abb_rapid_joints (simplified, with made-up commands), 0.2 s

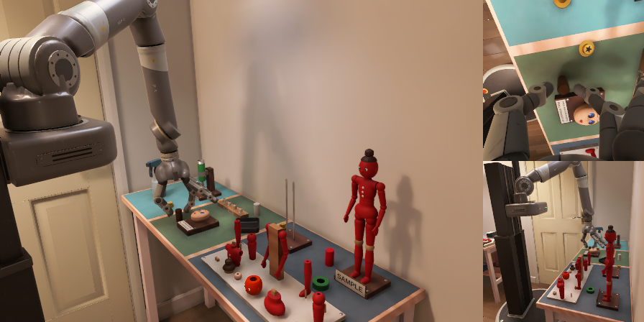R joints -27 58 3 111 -30 12 76, 477 223 745, 5 -2 -100, 92 -39 5, 36, tips 0 -30 175, 30 124 157, 0 29 178, -30 124 157. Torso joints 844. Base. Camera -156 -782 1243, 66 70 -28, 72 -69 -5
MoveAbsJ [-27.1,58.3,2.7,110.8,-30.5,11.7,75.8], v10, fine, tool0;
g_MoveTo 35.7;
Set_thumb [0.0,-30.3,175.5];
Set_index [30.3,124.2,157.4];
Set_middle [0.0,28.6,178.3];
Set_ring [-30.3,124.4,157.4];
Set_torso [844.2];
Set_base [0.0,0.0,0.0];

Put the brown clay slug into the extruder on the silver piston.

g_MoveTo 15.9;
Set_thumb [0.0,-19.3,176.4];
Set_index [30.3,124.3,157.3];
Set_middle [0.0,16.6,178.3];
Set_ring [-30.3,124.3,157.4];
Set_base [-0.1,0.0,0.0];
